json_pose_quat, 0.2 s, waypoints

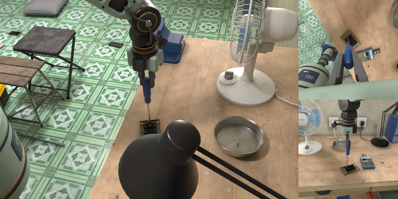R 568 -179 184, 0 0 -100, 56 -83 0, 19. Camera 269 -782 775, 32 65 -69, 87 -49 -5
{"arm": {"position": [0.568, -0.179, 0.184], "rotation": [0.002, 0.957, 0.291, -0.001], "gripper": 0.019}}

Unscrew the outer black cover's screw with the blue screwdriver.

{"arm": {"position": [0.566, -0.180, 0.184], "rotation": [0.002, 0.956, 0.293, -0.001], "gripper": 0.000}}
